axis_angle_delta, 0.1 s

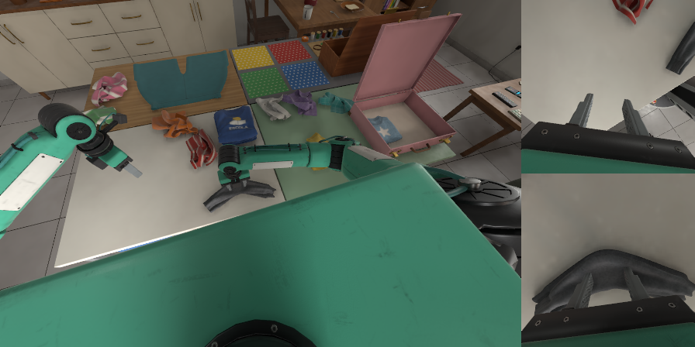R 431 -16 825, 0 0 -100, -1 -100 0, 52. L 510 299 1001, 0 -1 -100, -77 -63 0, 49. Base. Head -18 62. Camera 116 -18 1498, 45 -14 -88, -30 -95 0

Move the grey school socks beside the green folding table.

right position: 0.1 0.0 -0.3
left rotation: -0.06 -0.31 -0.95 0.1
base: 0.0 0.0 0.0
